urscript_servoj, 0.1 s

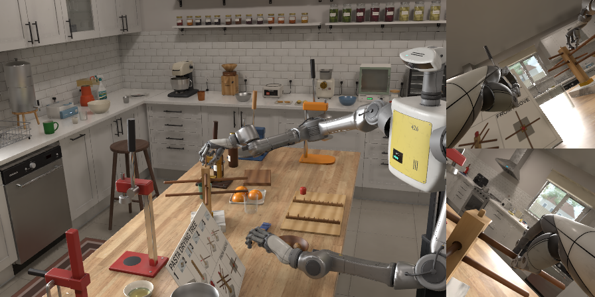R joints 24 66 -28 90 17 -34 59, 751 -558 254, 49 -9 -86, 85 -16 50, 6, tips 16 39 136, 25 61 135, 8 61 134, -11 43 72. L joints 23 23 -44 87 19 5 19, 690 1 114, 53 -63 -57, -45 36 -81, 0, tips 27 -88 110, 25 -98 118, 5 -91 120, -14 -84 114. Torso joints 912. Base. Camera 1094 1339 942, -21 -93 -31, -97 23 -4
servoj([0.4263, 1.1503, -0.4899, 1.5697, 0.2994, -0.5930, 1.0245]) # right
rq_move(241) # right
set_thumb([0.016, 0.039, 0.136]) # right
set_index([0.025, 0.061, 0.135]) # right
set_middle([0.008, 0.061, 0.134]) # right
set_ring([-0.011, 0.043, 0.072]) # right
servoj([0.4088, 0.4049, -0.7764, 1.5115, 0.3334, 0.0875, 0.3298]) # left
rq_move(255) # left
set_thumb([0.027, -0.088, 0.110]) # left
set_index([0.025, -0.098, 0.118]) # left
set_middle([0.005, -0.091, 0.120]) # left
set_ring([-0.014, -0.084, 0.114]) # left
set_torso([0.912])
set_base([0.000, 0.000, 0.0000])

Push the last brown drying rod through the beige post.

servoj([0.4479, 1.1090, -0.5039, 1.6122, 0.2482, -0.6640, 1.0530]) # right
rq_move(255) # right
set_thumb([0.023, 0.073, 0.122]) # right
set_index([0.022, 0.046, 0.129]) # right
set_middle([0.006, 0.047, 0.127]) # right
set_thumb([0.028, -0.090, 0.108]) # left
set_index([0.025, -0.095, 0.117]) # left
set_ring([-0.014, -0.084, 0.113]) # left
set_base([0.000, 0.000, 0.0001])
